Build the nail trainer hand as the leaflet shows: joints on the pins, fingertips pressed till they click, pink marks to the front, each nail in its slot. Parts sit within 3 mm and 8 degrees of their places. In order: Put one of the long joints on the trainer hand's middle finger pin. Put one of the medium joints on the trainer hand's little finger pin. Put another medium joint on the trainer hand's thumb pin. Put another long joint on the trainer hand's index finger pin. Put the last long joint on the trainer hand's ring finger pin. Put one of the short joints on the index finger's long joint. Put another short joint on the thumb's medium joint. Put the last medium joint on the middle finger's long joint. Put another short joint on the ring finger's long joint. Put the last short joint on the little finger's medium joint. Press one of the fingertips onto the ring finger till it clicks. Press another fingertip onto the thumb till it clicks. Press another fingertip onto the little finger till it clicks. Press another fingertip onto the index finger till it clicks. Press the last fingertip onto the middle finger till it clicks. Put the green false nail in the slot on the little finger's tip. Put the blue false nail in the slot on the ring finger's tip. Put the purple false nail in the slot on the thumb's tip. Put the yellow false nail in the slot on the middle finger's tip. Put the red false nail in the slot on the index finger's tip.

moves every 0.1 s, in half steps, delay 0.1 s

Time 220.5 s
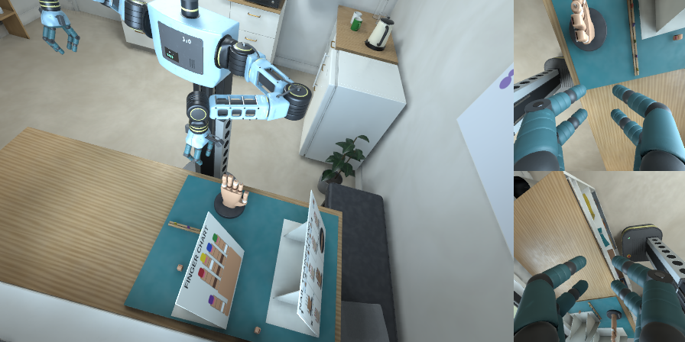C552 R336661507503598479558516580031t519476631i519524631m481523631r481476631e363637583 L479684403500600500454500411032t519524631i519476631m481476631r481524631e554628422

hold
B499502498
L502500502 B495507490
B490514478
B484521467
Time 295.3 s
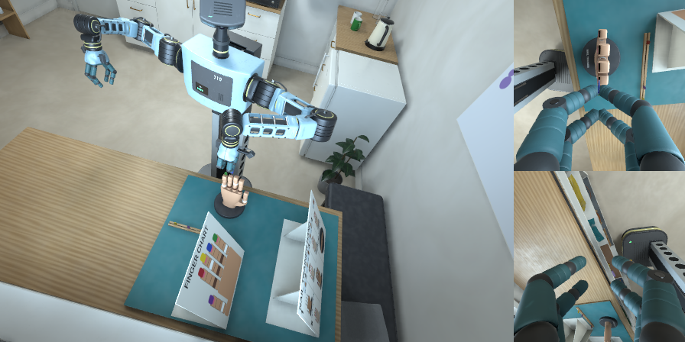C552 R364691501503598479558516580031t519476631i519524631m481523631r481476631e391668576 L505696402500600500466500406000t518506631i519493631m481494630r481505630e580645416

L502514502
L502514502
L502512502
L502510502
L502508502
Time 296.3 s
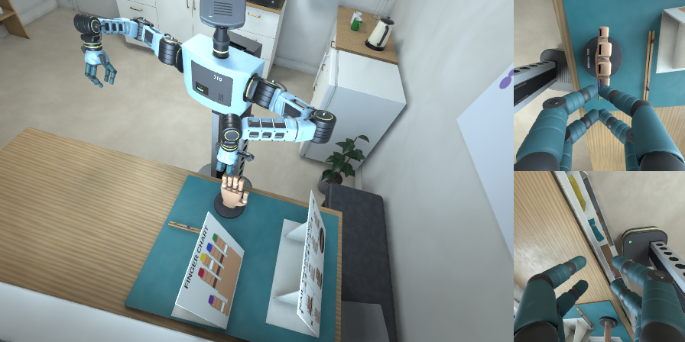C552 R365691501503598479558516580031t519476631i519524631m481523631r481476631e391668577 L505700402500600502466501406000t518506631i519493631m481494630r481505630e580646416

hold
L502502502500500502500
Li500517491
L502504502
L502506502500500502500
L502508502
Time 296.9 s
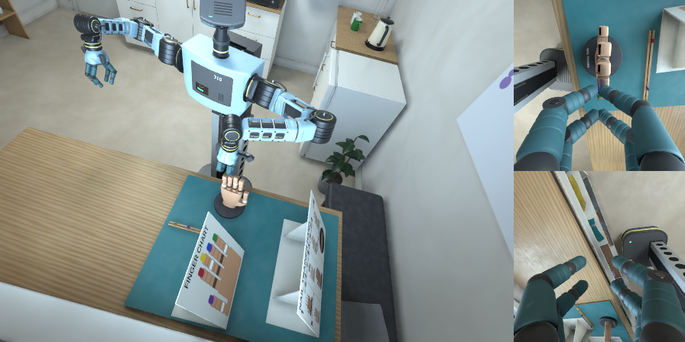C552 R365691501503598479558516580031t519476631i519524631m481523631r481476631e391668577 L505701402499600502466501406000t518506631i519493631m481494630r481505630e580646416

L502510502
L502510502
L502508502
L502506502
hold
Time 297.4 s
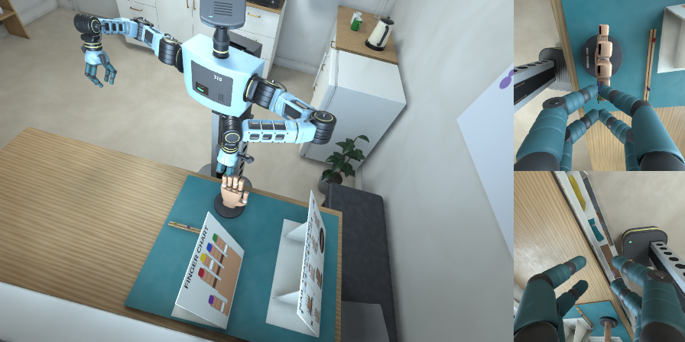C552 R365691501503598479558516580031t519476631i519524631m481523631r481476631e391668577 L505703402498600502466501406000t518506631i519493631m481494630r481505630e581647416

hold
hold
Lt500495498i500509496m500507497r500493497
Lt500500501i500499500m500499500r500499500
Lt500502500i500498500m500498500r500502500
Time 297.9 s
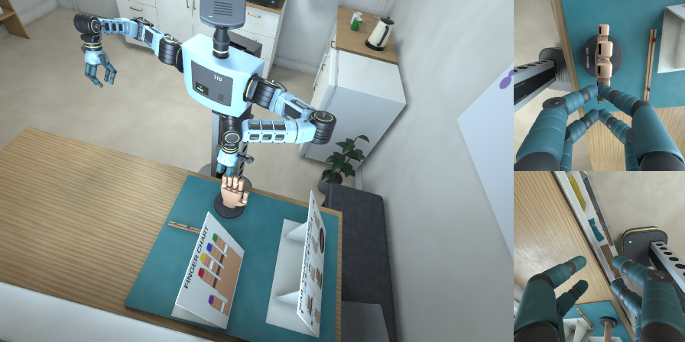C552 R364691501503598479558516580031t519476631i519524631m481523631r481476631e391668577 L505703403499600502466501406000t518506631i519492631m481493630r481505631e581647416

Lt500504500i500496500m500496500r500504500
Lt500509499i500493500m500494500r500509500
Lt500509500i500492500
Lt500506500i500496500m500495500r500507500
hold
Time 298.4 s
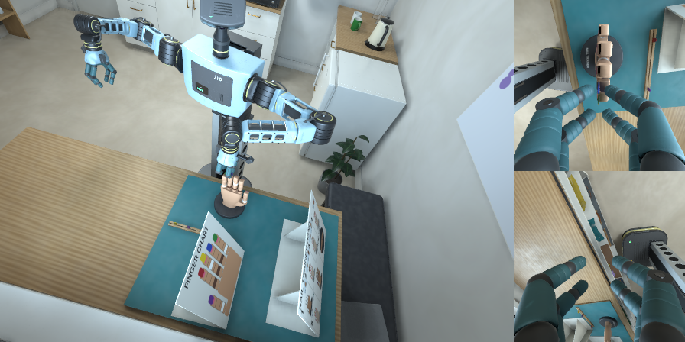C552 R365691500503598479558516580031t519476631i519524631m481523631r481476631e391668577 L505703403499600502466501406014t518515631i519485631m481487631r481513631e581647416

L502488500
L502466500
L498446496e494476502
L489434485
L475440464498498498500
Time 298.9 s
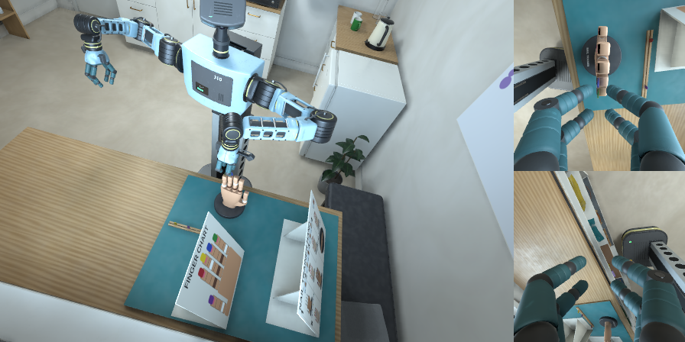C552 R365691501503598479558516580031t519476631i519524631m481523631r481476631e391668577 L504697402498600502466501406016t518516631i519484631m481485631r481515631e581646416

L457460438496498494500
L440494415495496490500
L431532404493494485500
L429568406491494485500
L434596415491492483500e387508459
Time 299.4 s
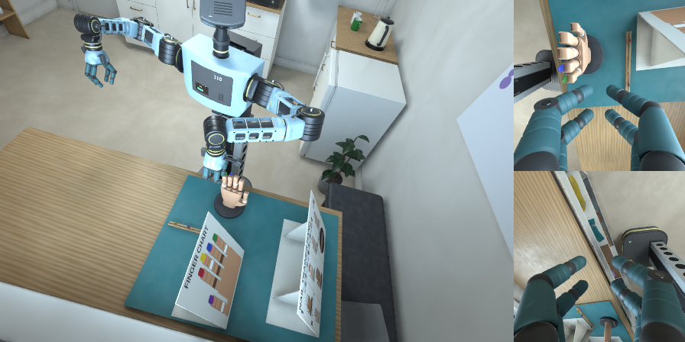C552 R364691500503598479558516580031t519476631i519524631m481523631r481476631e391668577 L494694387505600500469502405016t518516631i519484631m481485631r481516631e567639410

L439614427491492485500
L447626438491494485500
L450634444491494485500
L454636450493494485500
L461630459493494487500
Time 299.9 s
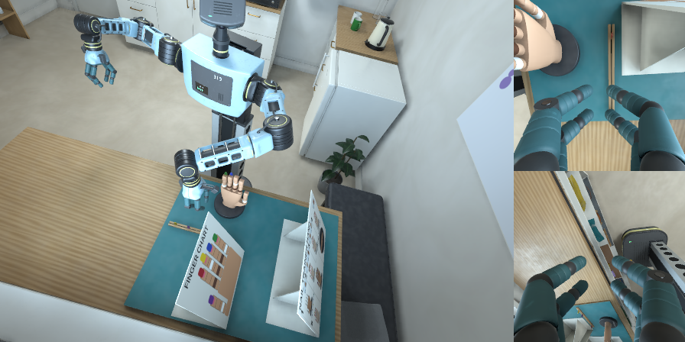C552 R364691501503598479558516580031t519476631i519524631m481523631r481476631e392667577 L481718372518598497474502404016t518516631i519484631m481485631r481516631e543644402

L468618467495496492500
L480598478494498496500
L491574487
L498548494
L502526498
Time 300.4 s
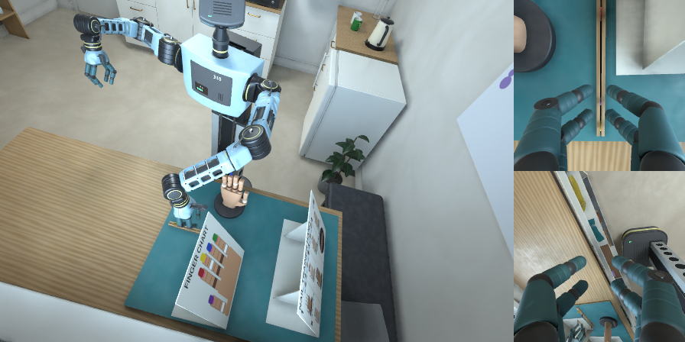C552 R364691501503598479558516580031t519476631i519524631m481523631r481476631e392668577 L475740366524597495476501403016t518516631i519484631m481485631r481516631e526658401

hold
hold
hold
hold
L502520500500498500500
L500542500
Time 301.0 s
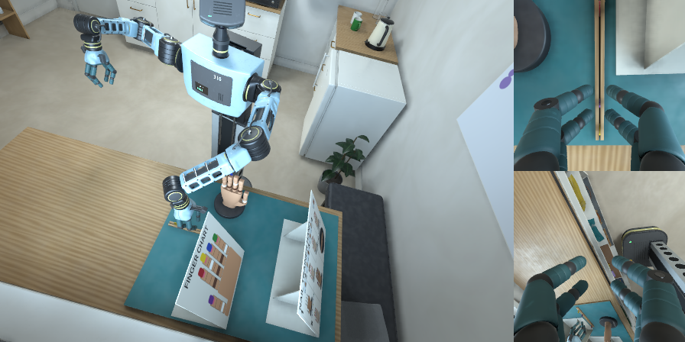C552 R364691501503598479558516580031t519476631i519524631m481523631r481476631e392667577 L475742366523597494476500403016t518516631i519484631m481485631r481516631e526659402

L500556500
L500552500
L502536502
hold
hold
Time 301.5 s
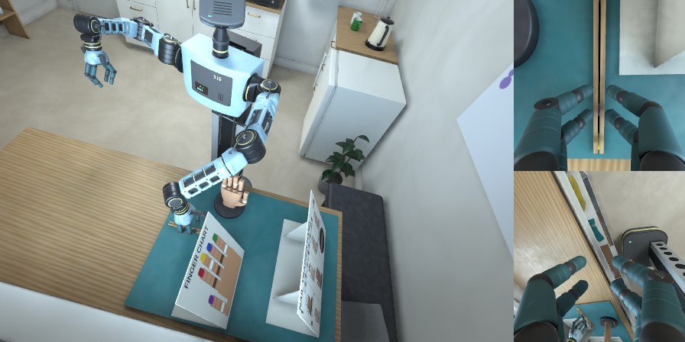C552 R364691501503598479558516580031t519476631i519524631m481523631r481476631e392667577 L475751365524597495477501403016t518516631i519484631m481485631r481516631e523665403

hold
hold
Lt500495500i500505500m500504500r500496500
hold
Li500505500r500496500
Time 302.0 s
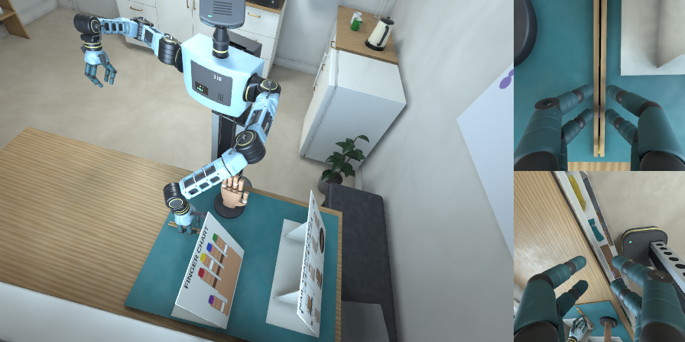C552 R364691501503598479558516580031t519476631i519524631m481523631r481476631e392667577 L475752366523597495477500403012t518514631i519486631m481486631r481514631e523666403

Lt500495500i500505500m500504500r500496500
Lt500495500i500505500m500504500r500496500
Lt500495500i500505500r500496500
Lt500495500i500505500m500504500r500496500
Lm500504500r500496500
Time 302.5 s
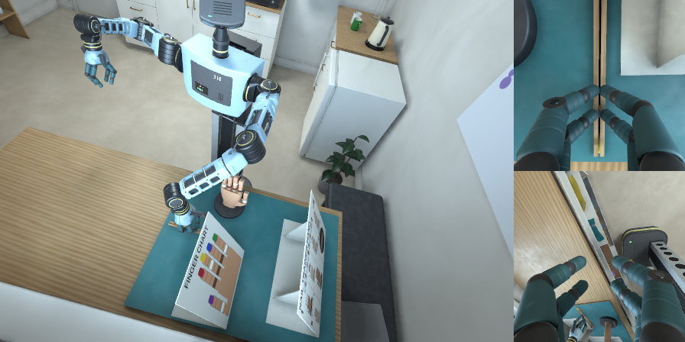C552 R364691501503598479558516580031t519476631i519524631m481523631r481476631e392667577 L475752366523597495477500403000t518507631i519493631m481491631r481509631e523665403

L502496500t500499500i500502499m500499500r500499500
L502476500t500497498i500506497m500504498r500495498
L504452502
L513418507t500495498i500507497m500506498r500494498
L525392516502500498500r500495498e543428493
L544374527506500498500e565418495
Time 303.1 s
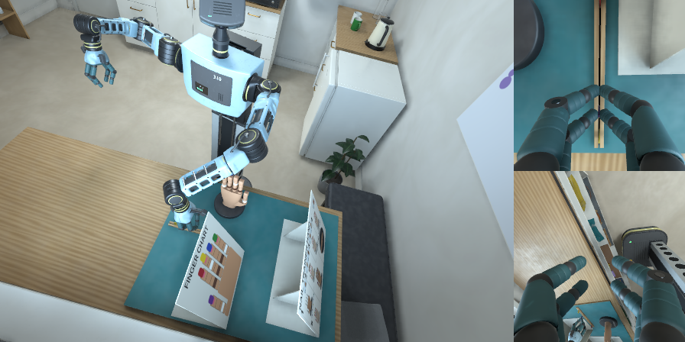C552 R364691501503598479558515580031t519476631i519524631m481523631r481476631e392667577 L475745366523597494477500403000t518506631i519494631m481492631r481507631e525661402

L561368537510502497500
L577370544510502497500t500497498
L586378549510502497500
L598384552510504497500i500506497
L606392552508504497500
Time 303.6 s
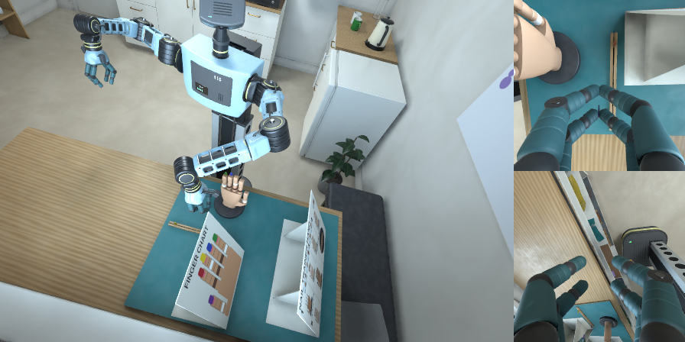C552 R364691501503598479558515580031t519476631i519524631m481523631r481476631e391668577 L487719373524597498476504403000t518506631i519494631m481492631r481507631e543645402

L617400547506504496500
L623410540502506498500t500497499i500505498
L630424532500506498500
L630438530498506498500
L613458537498506498500
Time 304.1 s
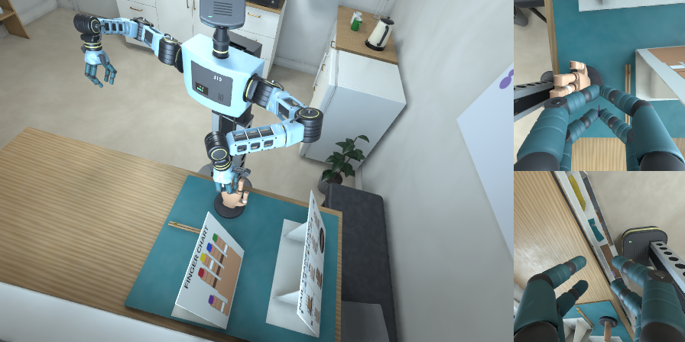C552 R364691501503598479558515580031t519476631i519524631m481523631r481476631e391668577 L511698382524597499472506404000t518506631i519494631m481492631r481507631e570640410

L591478547498504498500
L564514549496504498500i500505498
L543548545496504500500t500498499
L525576534496504500500i500504498
L514588523496504500500
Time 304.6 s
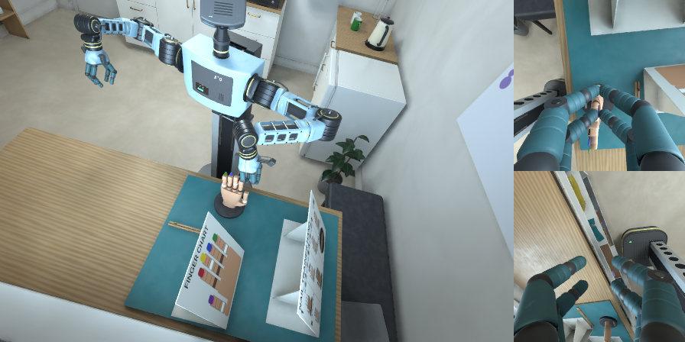C552 R365691501503598479558516580031t519476631i519524631m481523631r481476631e391668576 L529696390523597494468502405000t518506631i519494631m481492631r481507631e587648421

L507580513
L504562506498502502500
L502536504
hold
hold
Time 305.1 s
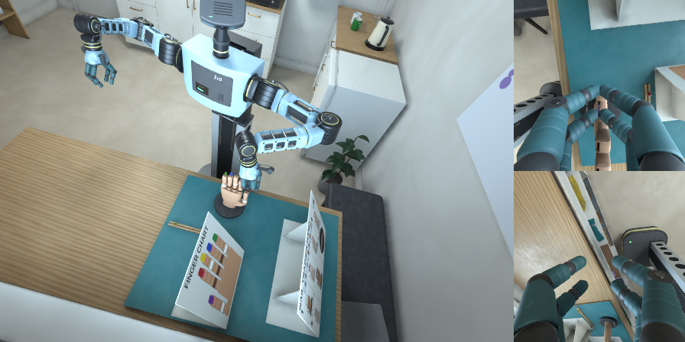C552 R365691500503598479558516580031t519476631i519524631m481523631r481476631e391668576 L531711393523597492466500406000t518507631i519494631m481492631r481507631e590654423

hold
hold
L502504502
L502508502502498500500
L502512502
L502512502502498502500
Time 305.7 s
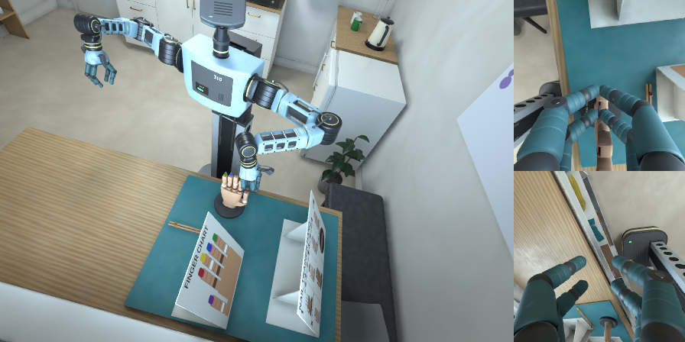C552 R365691501503598479558516580031t519476631i519524631m481523631r481476631e391668577 L531713393523597492467500406000t518507631i519494631m481492631r481507631e590654423

L502512502e500494502
L502512502e498496500
L502508500t500498499
L502506500
L502504500
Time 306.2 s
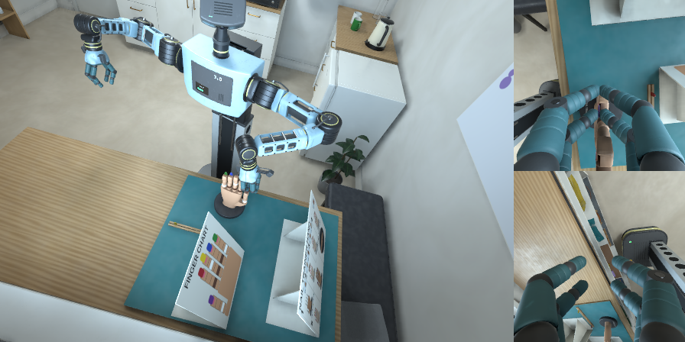C552 R365691501503598479558516580031t519476631i519524631m481523631r481476631e391668577 L531715393522597493467501405000t518507631i519494631m481492631r481507631e590654423

L500502500i500503498
hold
hold
L502500500
hold
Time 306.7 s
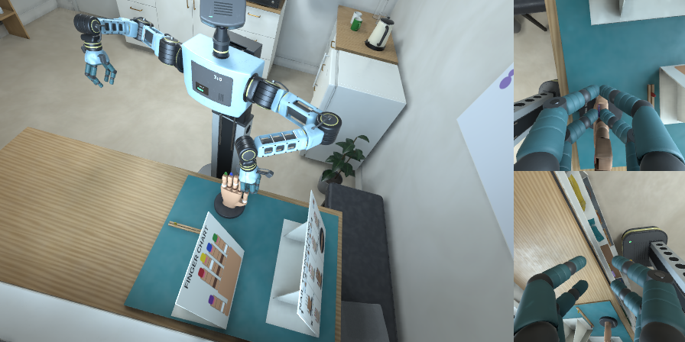C552 R365691500503598479558516580031t519476631i519524631m481523631r481476631e391668577 L531716393522597493467501405000t518506631i519493631m481492631r481507631e590654423

hold
hold
L502500502500502500500
L500502502500502498500
L500504502
